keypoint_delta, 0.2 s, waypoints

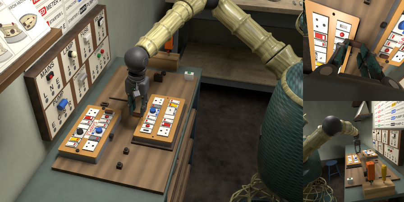R -61 837 1020, -1 100 0, -96 -1 27, 33. Camera 965, 0 62 79, 100 1 0

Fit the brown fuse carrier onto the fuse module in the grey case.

R526509470489500501513501494
